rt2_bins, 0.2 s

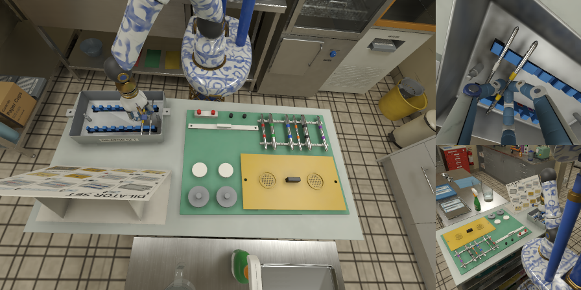R 379 -262 39, -1 -1 -100, 9 -100 0, 4, tips 0 -14 146, 6 5 145, -7 5 144. Base. Camera 811 1 732, -42 7 -91, -2 100 8

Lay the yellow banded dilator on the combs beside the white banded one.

0 128 128 128 128 128 128 222 128 122 130 137 133 131 120 133 131 128 128 128
